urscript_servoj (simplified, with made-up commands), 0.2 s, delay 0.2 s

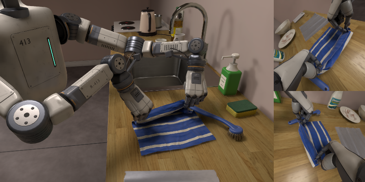R joints 64 4 -74 94 43 -92 87, 410 118 56, -25 23 -94, 96 -4 -26, 0, tips 9 44 121, 19 50 124, 6 45 62, -10 43 56, -22 42 51. L joints 61 33 -32 50 71 -92 -61, 532 265 51, -13 12 -98, -42 89 16, 0, tips 5 -46 120, 18 -49 124, 7 -45 63, -10 -43 56, -22 -42 51. Torso joints 631. Camera 691 -353 484, -45 73 -51, 86 51 -3
right: servoj([1.1114, 0.0744, -1.2843, 1.6429, 0.7463, -1.6011, 1.5270])
right: rq_move(255)
right: set_thumb([0.009, 0.044, 0.121])
right: set_index([0.019, 0.050, 0.124])
right: set_middle([0.006, 0.045, 0.062])
right: set_ring([-0.010, 0.043, 0.056])
right: set_little([-0.022, 0.042, 0.051])
left: servoj([1.0576, 0.5830, -0.5559, 0.8755, 1.2415, -1.6067, -1.0599])
left: rq_move(255)
left: set_thumb([0.005, -0.046, 0.120])
left: set_index([0.018, -0.049, 0.124])
left: set_middle([0.007, -0.045, 0.063])
left: set_ring([-0.010, -0.043, 0.056])
left: set_little([-0.022, -0.042, 0.051])
set_torso([0.631])

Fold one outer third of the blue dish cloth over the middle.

right: servoj([1.0758, 0.1128, -1.3152, 1.6012, 0.6959, -1.5219, 1.4833])
right: rq_move(254)
right: set_thumb([0.017, 0.057, 0.116])
right: set_index([0.020, 0.035, 0.116])
right: set_ring([-0.010, 0.042, 0.056])
left: servoj([1.0935, 0.4985, -0.5834, 0.7176, 1.2019, -1.5318, -1.1295])
left: set_thumb([0.017, -0.058, 0.116])
left: set_index([0.020, -0.035, 0.117])
left: set_middle([0.006, -0.045, 0.063])
left: set_ring([-0.011, -0.043, 0.056])
